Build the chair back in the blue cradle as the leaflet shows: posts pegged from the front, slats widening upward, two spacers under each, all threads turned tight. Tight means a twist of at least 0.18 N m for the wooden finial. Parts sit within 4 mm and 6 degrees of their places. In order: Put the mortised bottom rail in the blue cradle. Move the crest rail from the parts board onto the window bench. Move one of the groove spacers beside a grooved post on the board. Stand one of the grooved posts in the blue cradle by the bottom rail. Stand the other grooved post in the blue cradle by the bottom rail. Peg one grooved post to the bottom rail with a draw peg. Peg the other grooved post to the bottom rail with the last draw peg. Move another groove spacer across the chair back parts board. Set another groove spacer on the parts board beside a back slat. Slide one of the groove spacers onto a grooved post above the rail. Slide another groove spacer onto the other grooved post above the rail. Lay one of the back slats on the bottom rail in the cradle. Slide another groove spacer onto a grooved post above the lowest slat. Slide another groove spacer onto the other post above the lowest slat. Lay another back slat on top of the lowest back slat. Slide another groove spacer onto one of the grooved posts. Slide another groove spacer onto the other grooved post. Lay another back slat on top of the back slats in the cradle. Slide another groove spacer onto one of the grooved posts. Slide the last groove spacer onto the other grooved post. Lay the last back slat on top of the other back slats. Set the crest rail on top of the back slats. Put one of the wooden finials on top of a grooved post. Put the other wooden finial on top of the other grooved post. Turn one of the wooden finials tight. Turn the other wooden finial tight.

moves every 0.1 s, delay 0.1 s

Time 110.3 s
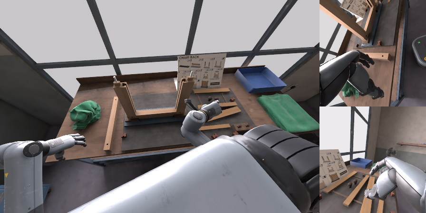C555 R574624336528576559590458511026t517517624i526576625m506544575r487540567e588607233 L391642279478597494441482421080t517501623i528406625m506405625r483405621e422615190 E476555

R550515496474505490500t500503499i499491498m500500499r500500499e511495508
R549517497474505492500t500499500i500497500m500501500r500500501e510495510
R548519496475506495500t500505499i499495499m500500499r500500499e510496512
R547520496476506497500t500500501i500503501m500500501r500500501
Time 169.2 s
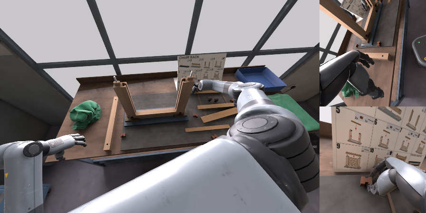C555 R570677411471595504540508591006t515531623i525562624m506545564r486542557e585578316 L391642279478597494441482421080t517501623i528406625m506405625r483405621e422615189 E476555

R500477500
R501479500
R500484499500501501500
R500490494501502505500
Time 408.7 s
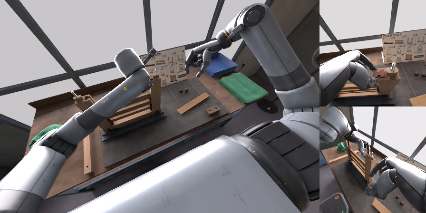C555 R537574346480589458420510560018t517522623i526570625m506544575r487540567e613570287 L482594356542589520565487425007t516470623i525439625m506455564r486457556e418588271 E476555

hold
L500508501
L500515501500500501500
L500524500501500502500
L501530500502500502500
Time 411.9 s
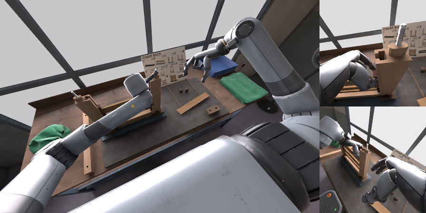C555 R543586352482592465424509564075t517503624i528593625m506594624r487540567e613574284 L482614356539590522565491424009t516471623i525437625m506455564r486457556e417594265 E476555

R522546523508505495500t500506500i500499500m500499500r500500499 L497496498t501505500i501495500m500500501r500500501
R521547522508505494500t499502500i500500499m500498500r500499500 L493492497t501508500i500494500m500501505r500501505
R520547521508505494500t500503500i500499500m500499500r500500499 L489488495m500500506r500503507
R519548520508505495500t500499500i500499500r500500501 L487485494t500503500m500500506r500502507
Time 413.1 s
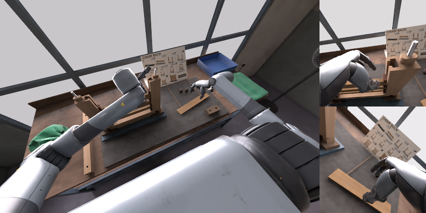C555 R567648379497600497440501580067t517505624i527589625m506589625r487540567e606591277 L475607353538590522565491424019t517478623i526430625m506456575r487460566e412593262 E476555

R509539511505503497500
R506528507
R503514503502501499500
hold
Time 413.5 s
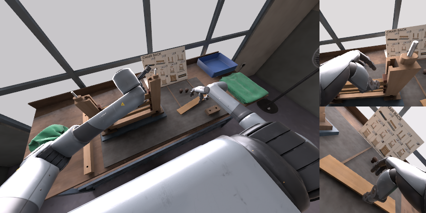C555 R572664384501600502443499582067t517505624i527589625m506589625r487540567e601596279 L475607353538590522565491424019t517478623i526430625m506456575r487460566e412593262 E476555

hold
hold
hold
R499505500
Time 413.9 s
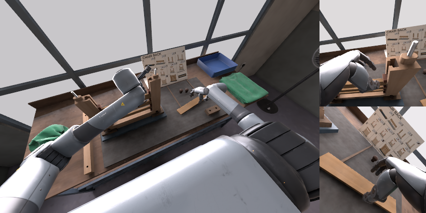C555 R572665384502600503443498582067t517505624i527589625m506589625r487540567e601597279 L475607353538590522565491424019t517478623i526430625m506456575r487460566e412593262 E476555

R498510499
R498514498
R498517498
R498517499
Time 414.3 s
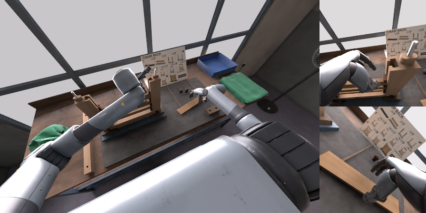C555 R571669384501600503443498582067t517505624i527589625m506589625r487540567e599598279 L475607353538590522565491424019t517478623i526430625m506456575r487460566e412593262 E476555

R499515500
R500511500
R500508499
hold
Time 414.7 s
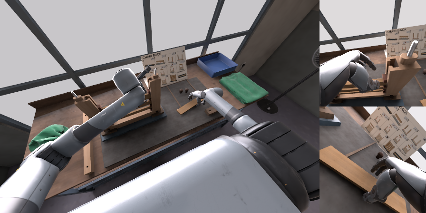C555 R571675384501600503443498582067t517505624i527589625m506589625r487540567e597600280 L475607353538590522565491424019t517478623i526430625m506456575r487460566e412593262 E476555

hold
hold
Rt500505500i500495500m500495500
hold
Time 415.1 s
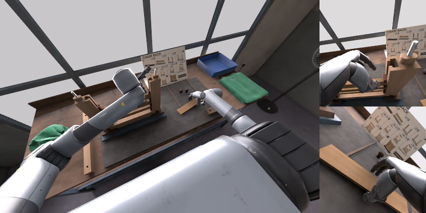C555 R571676384501600504443498582067t517505624i527589625m506589625r487540567e597601280 L475607353538590522565491424019t517478623i526430625m506456575r487460566e412593262 E476555

Ri500495500m500495500
R500500500t500504500i500495500m500495500
Rt500504500i500495500m500495500
Rt500504500i500495500m500495500
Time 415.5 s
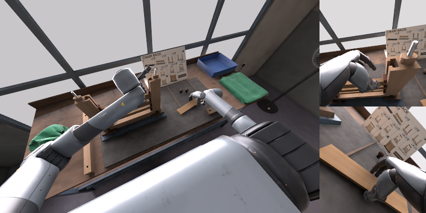C555 R571676384501600503443498582055t517511624i527582625m506583625r487540567e597601280 L475607353538590522565491424019t517478623i526430625m506456575r487460566e412593262 E476555

Rt500504500i500495500m500495500
Rt500499500i500495500m500495500
Rt499500500i500499500m500499500
Rt500509499i500497499m500497499r500500498
Rt501518498i500494499m500494498r500500497
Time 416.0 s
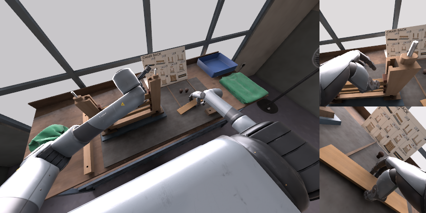C555 R571676384501600503443498582050t517511624i526578625m506578625r487540567e597601280 L475607353538590522565491424019t517478623i526430625m506456575r487460566e412593262 E476555

Rt502523497i499491499m500491498
Ri499490499m500491498r500500497
Rt502522496i499488498m500489497r500500497
Rr500500497
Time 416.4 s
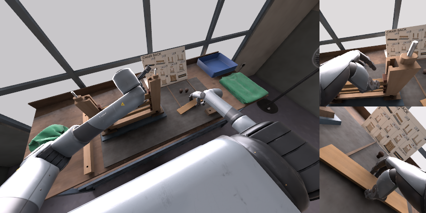C555 R571677384501600503443498582047t517514624i526578625m506578625r487540564e596601280 L475607353538590522565491424019t517478623i526430625m506456575r487460566e412593262 E476555

Rr500500497
Rr500500497
hold
Rr500501497
hold
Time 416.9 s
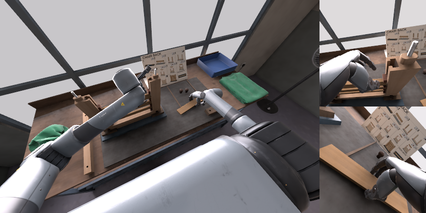C555 R571677384501600503443498582046t517514624i526577624m506577624r487540559e596601280 L475607353538590522565491424019t517478623i526430625m506456575r487460566e412593262 E476555

hold
Rr500501499
hold
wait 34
R500493500 L498502490499502501500
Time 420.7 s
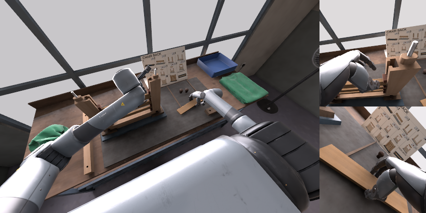C555 R571677384501600503443498582046t517514624i526577624m506577624r487542557e596601280 L475607353538590522565491424019t517478623i526430625m506456575r487460566e412593262 E476555

R500486500 L496505479497505500500e487502488
R500478500 L493509467495508500500
R499473499 L490511457494511500500
R499476499 L487513452494513499500
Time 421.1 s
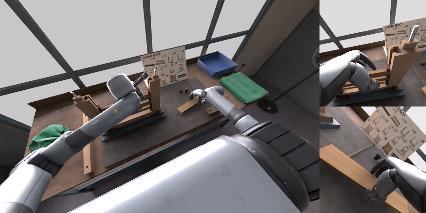C555 R571670383501600504443498582046t517514624i526577624m506577624r487542557e598599279 L473610342539591514558487420019t517478623i526430625m506456575r487459566e408594257 E476555

R500481500 L486514451495514499500
R498481503 L483516452495515499500
R496477505 L481517454495515498500e472494451
R493466508 L478518455496515497500
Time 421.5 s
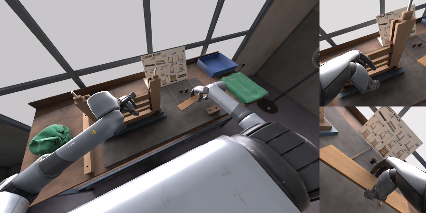C555 R570661384501600504443498582046t517514624i526577624m506577624r487542557e601596279 L467616321542591499540481410019t517478623i526430625m506456575r487459566e397597239 E476555

R490456510 L474518457498515497500
R488450510 L470520460499514497500
R487448510 L466521463500514497500
R487447510500501501500 L463522468501513497500
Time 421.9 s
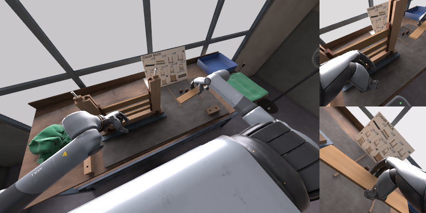C555 R566643388502600504443498582046t517514624i526577624m506577624r487542557e604592282 L455625303544589488519477404019t517478623i526430625m506456575r487460566e386591215 E476555

R486448510 L460522474503512497500
R484448510 L455523481504510498500
R483449508 L453522487505509499500
R482449507 L453521494506508499500
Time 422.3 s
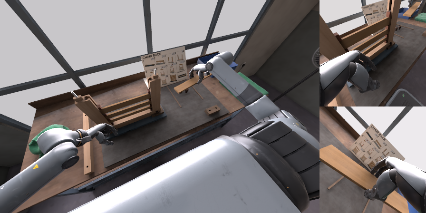C555 R560621392501600504444498583046t517514624i526577624m506577624r487542557e605586288 L437634293545588485502482402019t517478623i526430625m506456575r487460566e381574195 E476555

R481449507 L454519499506506500500
R479449506 L463515502505504501500
R478450504 L474510502503503501500
R477451502 L487505501
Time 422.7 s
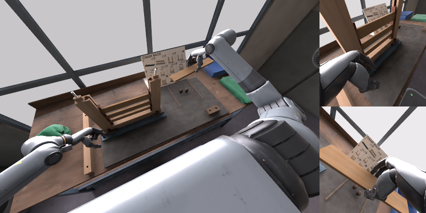C555 R551599395501600504444498583046t517514624i526577624m506577624r487542557e604579296 L420642292544589488493490401019t516478623i526430625m506456575r487459566e379565191 E476555

R475451501 L496501500501500501500
R473452500e490478523 L500500500
R471453498
R468455497500499499500
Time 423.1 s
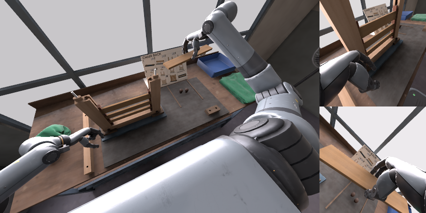C555 R540579395501600503444498583046t517514624i526577624m506577624r487542557e600571306 L418642292543590489493491401019t516478623i526430625m506456575r487460566e379564192 E476555

R465458495499498497500
R463460492500498496500
R461462490502497495500
R459467487503497495500
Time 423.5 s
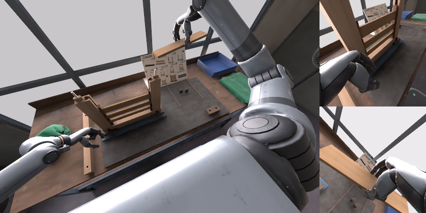C555 R525561392506600503442501581046t517514624i526577624m506577624r487542557e592562317 L418642292543590489493491401019t516478623i526430625m506456575r487459566e379564191 E476555

R456471483505498496500
R454477480508499497500
R454482477510500498500t503522496m500490498r500501500
R454489475512500501500
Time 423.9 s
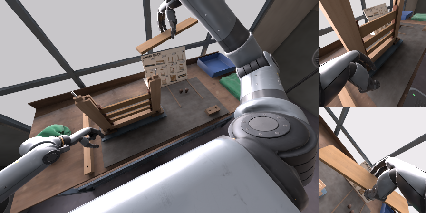C555 R507550385512598513440497580046t517514624i526577624m506577624r487542557e581556325 L418642292543590489493491401019t516478623i526430625m506456575r487460566e379564192 E476555

R454496473514500503500
R455504470515500505500
R457510469516501507500
R459517469516501509500
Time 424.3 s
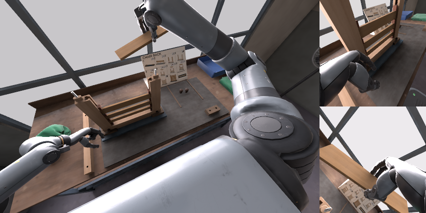C555 R487549374507594533441477578046t518514624i526577624m506577624r486543557e574557328 L418642292543590489493491401019t516478623i526430625m506456575r487459566e379564192 E476555

R461521469516501511500
R464526469516501512500e490523498
R466530469515500513500e489526496
R469533469514500514500e488530494
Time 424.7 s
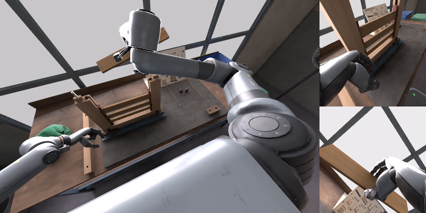C555 R470558361493584554449450570046t518514624i526577624m506577624r486543557e569566328 L418642292543590489493491401019t516478623i526430625m506456575r487459566e379564192 E476555

R471535470514500516500e488531492
R474536471513499516500
R476535473511499515500
R482528479509499512500
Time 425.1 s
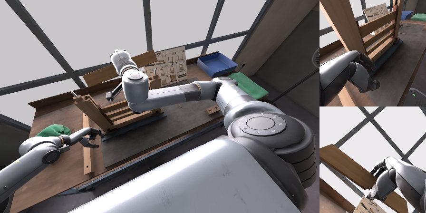C555 R457573349475568568463428559046t518514624i526577624m506577624r486543557e564579325 L418642292543590489493491401019t516478623i526430625m506456575r487460566e379564192 E476555

R487520485506499508500
R494510493503499504500
R499503498
hold
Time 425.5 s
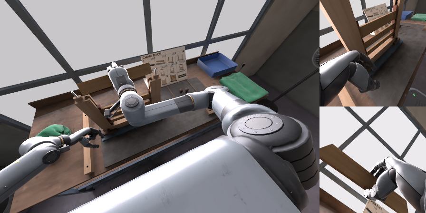C555 R452580344468560573471420553046t518514624i526577624m506577624r486543557e560587321 L418642292543590489493491401019t516478623i526430625m506456575r487459566e379564192 E476555

hold
R500504499503499501500
R500508498505499501500t501522496e503499500
R500512499e502499500
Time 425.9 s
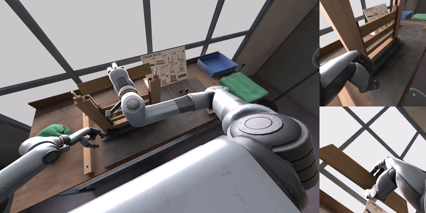C555 R452581343466558574471419550046t518514624i526577624m506577624r486543557e561587321 L418642292543590489493491401019t516478623i526430625m506456575r487459566e379564192 E476555

R500512501501500500500
R497509500
R495504497
R497503497499501502500
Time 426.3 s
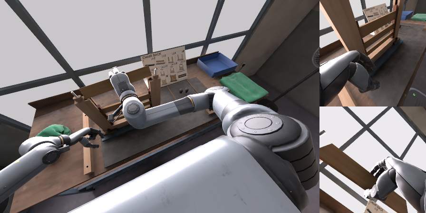C555 R451585343466557575471418549046t517514624i526577624m506577625r486543557e561588321 L418642292543590489493491401019t516478623i526430625m506456575r487459566e379564192 E476555

R500504498499501503500
R502505498500501504500
R503505498501501504500
R503504498507501505500
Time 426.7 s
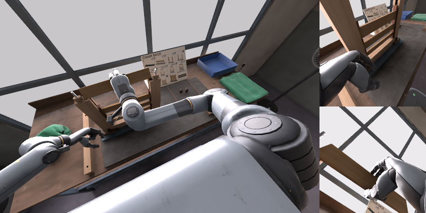C555 R451586343465555576476416550046t517515623i526578624m506578625r486543557e560590320 L418642292543590489493491401019t516478623i526430625m506456575r487460566e379564192 E476555

R503504498513501506500
R504505498517500507500
R504505498517500507500e501500500
R504506497517500507500e497500501
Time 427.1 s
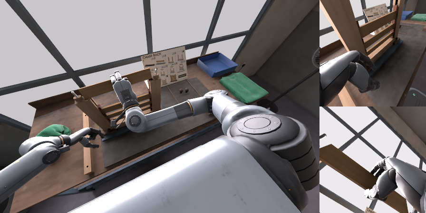C555 R453586342461536585485407532046t517515623i526578624m506578625r486543557e561591319 L418642293543590489493491401019t516478623i526430625m506456575r487460566e379564192 E476555

R503506497517500508500e495501500
R503507497517500508500e493502499
R503508497516500507500
R502509497514500506500
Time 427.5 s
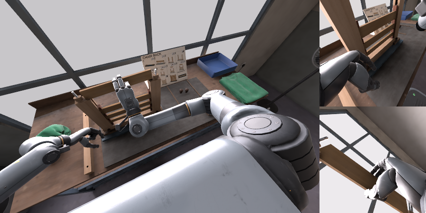C555 R453588340459509591496400508046t516515623i526578624m506578625r486543557e559592319 L418642293543590489493491401019t516478623i526430625m506456575r487459566e379564192 E476555

R502508497511500505500
R501505498506500503500
R501502499502500502500
Rt506521497i499489499m500488497
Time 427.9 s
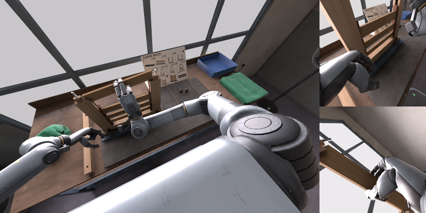C555 R454590339459494591502400494046t514515623i526577624m506579625r486543557e556593318 L418642292543590489493491401019t516478623i526430625m506456575r487459566e379564192 E476555

hold
hold
R501497500
R501494500
R501489500t507522496
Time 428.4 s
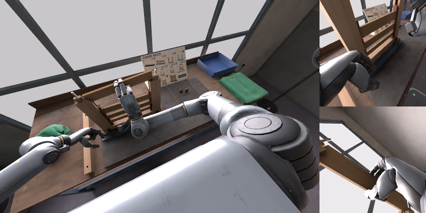C555 R454590339459494591502400494046t515514623i526577625m506578625r486543557e556593318 L418642292543590489493491401019t516478623i526430625m506456575r487459566e379564192 E476555

R500487500499500500500
R500486500497500499500
R500488501494500498500
R499490502490500495500t500523496m500491498
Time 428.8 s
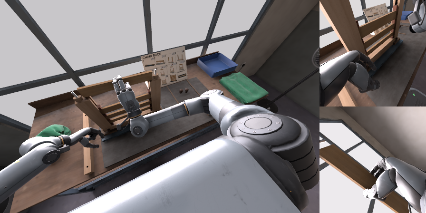C555 R454585339459496591501400496046t520514624i526577625m506576624r486543557e558591319 L418642292543590489493491401019t516478623i526430625m506456575r487459566e379564192 E476555

R499492504486500493500e507495503
R499494504484500492500e507494503
R499494503484500491500
R499494504484500491500
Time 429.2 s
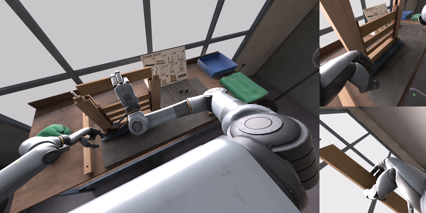C555 R453582341459517589492402515046t518514624i526577625m506577625r486543557e561589320 L418642292543590489493491401019t516478623i526430625m506456575r487460566e379564192 E476555

R498494504484500491500
R498494505485500491500
R499494504486500492500e498495504
R499495503488500493500
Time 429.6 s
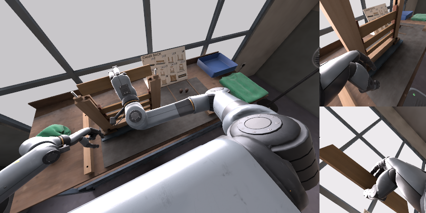C555 R453581342463543582478410538046t518514624i526577625m506577625r486543557e562589320 L418642292543590489493491401019t516478623i526430625m506456575r487459566e379564192 E476555

R499496502492500495500
R500497501496500498500
Rt500522496
hold
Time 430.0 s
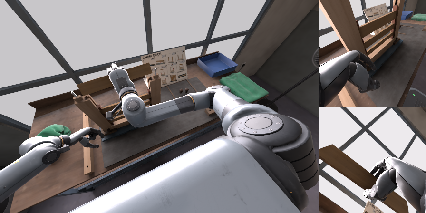C555 R452580343466556575471418549046t518514624i526577625m506577625r486543557e561587321 L418642292543590489493491401019t516478623i526430625m506456575r487460566e379564192 E476555

hold
R500504500501500500500
R499508500502499500500
R499511501
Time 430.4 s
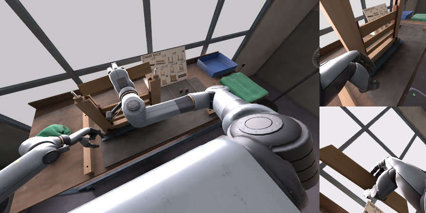C555 R453580343466556576471417549046t517514624i526577625m506577625r486543557e561587321 L418642292543590489493491401019t516478623i526430625m506456575r487459566e379564192 E476555

R500513501
R498509499
R495503497
R497502497499501502500
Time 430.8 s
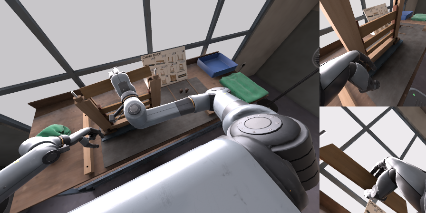C555 R452585343466555576471417547046t517514624i526577625m506577625r486543557e562589320 L418642292543590489493491401019t516478623i526430625m506456575r487460566e379564192 E476555

R500504497498501503500
R502505498499501503500
R502505498502501504500
R503505498508500505500e502500499
